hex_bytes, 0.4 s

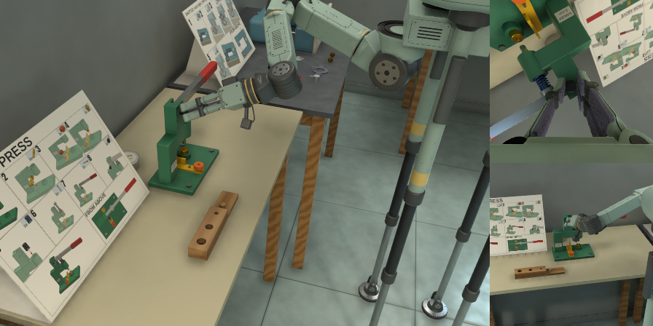R -109 596 1081, -92 40 3, -25 -51 -83, 20. Base. Camera 788, 2 57 82, 100 -4 0

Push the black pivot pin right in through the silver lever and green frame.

8088067E77FB803802FFF800800800
